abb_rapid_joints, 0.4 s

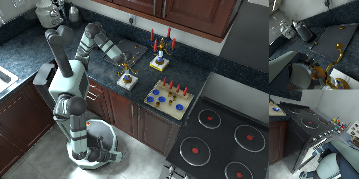R joints 147 18 -61 119 -63 -6 -19, 406 -398 137, 7 41 -91, 99 -17 0, 32, tips 13 9 104, 12 70 105, 5 37 62, -9 34 55. L joints 158 -4 23 113 68 -58 102, 386 257 223, 17 14 -98, 65 -76 0, 28, tips 12 -18 105, 20 -57 105, 5 -59 105, -8 -36 47. Torso joints 767. Base. Camera 539 -769 1212, -6 62 -78, 100 7 -1
T_ROB_R: MoveAbsJ [146.7,17.6,-61.2,119.3,-63.5,-6.0,-18.9], vmax, fine, tool0;
T_ROB_R: g_MoveTo 32.0;
T_ROB_R: Set_thumb [12.9,8.7,104.5];
T_ROB_R: Set_index [12.5,69.6,105.3];
T_ROB_R: Set_middle [5.1,36.9,62.0];
T_ROB_R: Set_ring [-8.7,33.7,55.1];
T_ROB_L: MoveAbsJ [158.2,-4.2,23.2,112.8,68.4,-58.3,102.3], vmax, fine, tool0;
T_ROB_L: g_MoveTo 27.7;
T_ROB_L: Set_thumb [12.0,-17.8,104.6];
T_ROB_L: Set_index [20.4,-56.9,105.4];
T_ROB_L: Set_middle [4.7,-59.2,105.5];
T_ROB_L: Set_ring [-8.3,-36.4,46.5];
Set_torso [766.9];
Set_base [0.0,0.0,0.0];

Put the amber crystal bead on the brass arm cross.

T_ROB_R: MoveAbsJ [146.7,17.5,-61.2,119.3,-63.5,-6.0,-18.9], vmax, fine, tool0;
T_ROB_R: g_MoveTo 31.9;
T_ROB_R: Set_index [12.5,69.8,105.3];
T_ROB_R: Set_middle [5.1,36.9,62.1];
T_ROB_R: Set_ring [-8.7,33.7,55.2];
T_ROB_L: MoveAbsJ [158.1,-4.0,23.3,112.8,68.3,-58.1,102.5], vmax, fine, tool0;
T_ROB_L: g_MoveTo 31.0;
T_ROB_L: Set_thumb [12.2,-15.6,104.7];
T_ROB_L: Set_index [20.6,-58.7,105.5];
T_ROB_L: Set_middle [4.8,-60.2,105.4];
T_ROB_L: Set_ring [-8.3,-35.9,46.9];
Set_base [0.0,0.1,0.0];
